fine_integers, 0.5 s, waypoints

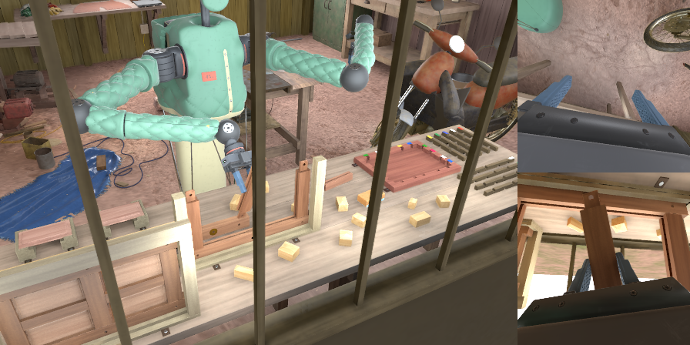R 837 -223 205, 74 -1 -67, -16 97 -20, 43. L 247 767 283, 0 0 -100, 0 100 0, 110. Base. Camera 1906 -812 1038, -73 43 -54, 51 86 0
83680,-22263,20487,-2922,22905,-1499,4349,24696,76738,28309,-2,-31399,18,11000,0,0,0

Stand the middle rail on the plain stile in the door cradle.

85176,-24237,21064,546,21128,-605,3351,24684,76738,28255,0,-31399,11,11000,5,2,-1
